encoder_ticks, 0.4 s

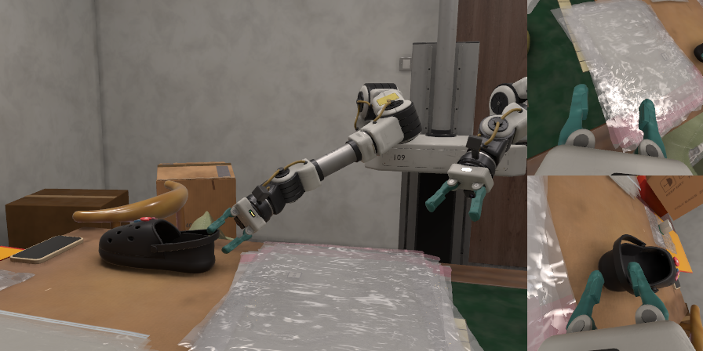R joints -21 95 -66 80 -11 -20 -148, 628 -445 63, 70 -54 -46, 2 -64 77, 35. L joints 34 66 63 103 -122 23 -113, 588 0 146, 63 -41 -66, -55 -84 0, 72. Torso joints 623. Camera 1569 -73 376, -94 -28 -18, -29 96 0
1807,3130,1302,2960,1923,1816,360,35,2438,2801,2765,3216,655,2305,764,72,623

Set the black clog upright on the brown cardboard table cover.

1737,3006,1313,3125,1844,1756,374,60,2439,2800,2767,3219,653,2307,766,72,623
